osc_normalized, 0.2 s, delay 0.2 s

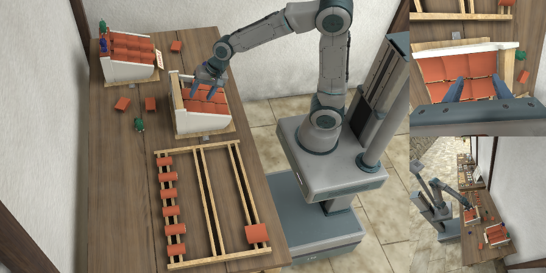R 473 -183 143, 38 -2 -92, 92 -5 38, 58. Base. Camera 690 795 1169, -14 -60 -79, -97 23 1

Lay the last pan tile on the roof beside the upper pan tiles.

[-0.045, 0.294, 0.000, 0.003, 0.056, -0.001, -0.55, 0.000, 0.000, 0.000]
